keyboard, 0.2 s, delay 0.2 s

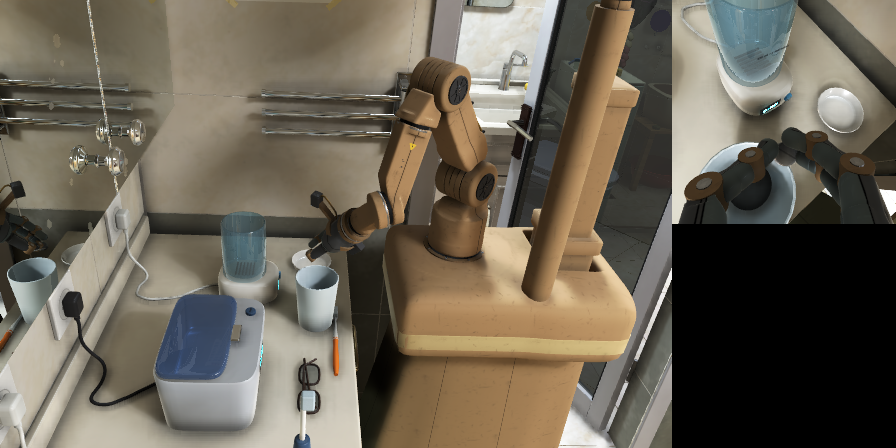R -11 607 950, -50 70 50, 53 -20 82, 6, tips 0 -11 121, 10 5 120, -10 14 124. Camera 1608, 3 50 87, 100 -5 0

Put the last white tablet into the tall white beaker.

> d3 f6 s10 q1 x6
